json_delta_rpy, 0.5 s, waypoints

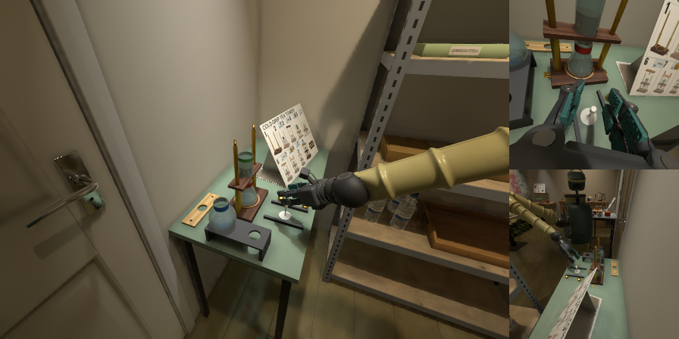R 667 -148 826, 65 48 -58, 60 -80 1, 42. Head -3 33. Camera 139 -5 1273, 84 -4 -54, -5 -100 0

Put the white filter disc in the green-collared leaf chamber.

{"arm": {"position": {"x": -13.7, "y": -22.3, "z": -16.2}, "rotation": {"roll": 0.4, "pitch": -0.2, "yaw": -3.9}}}
